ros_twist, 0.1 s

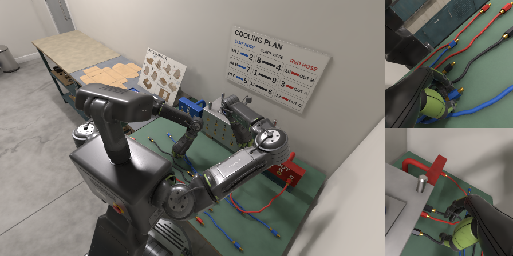R 498 -235 197, 16 9 -98, -29 -95 -14, 31, tips 15 24 124, 24 69 125, 6 69 125, -10 40 66, -22 39 59. L 382 54 19, 8 5 -100, 95 -30 6, 10, tips 16 -34 124, 24 -61 125, 6 -57 124, -10 -41 56, -22 -42 51. Base. Camera -177 -389 922, 60 39 -70, 56 -83 2

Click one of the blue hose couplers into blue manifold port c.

right_twist: {linear: {x: -0.095, y: 0.096, z: 0.001}, angular: {x: -0.04, y: 0.04, z: -0.65}}
right_gripper: {position: 0.031}
right_thumb: {thumb_x: 0.000, thumb_y: 0.000, thumb_z: 0.000}
right_index: {index_x: 0.000, index_y: 0.000, index_z: 0.000}
right_middle: {middle_x: 0.000, middle_y: 0.000, middle_z: 0.000}
right_ring: {ring_x: 0.000, ring_y: 0.000, ring_z: 0.000}
right_little: {little_x: 0.000, little_y: 0.000, little_z: 0.000}
left_twist: {linear: {x: 0.121, y: 0.068, z: 0.078}, angular: {x: -0.03, y: -0.03, z: -0.33}}
left_gripper: {position: 0.000}
left_thumb: {thumb_x: 0.000, thumb_y: 0.000, thumb_z: 0.000}
left_index: {index_x: 0.000, index_y: 0.000, index_z: 0.000}
left_middle: {middle_x: 0.000, middle_y: 0.000, middle_z: 0.000}
left_ring: {ring_x: 0.000, ring_y: 0.000, ring_z: 0.000}
left_little: {little_x: 0.000, little_y: 0.000, little_z: 0.000}
cmd_vel: {linear: {x: 0.000, y: 0.000}, angular: {z: 0.00}}
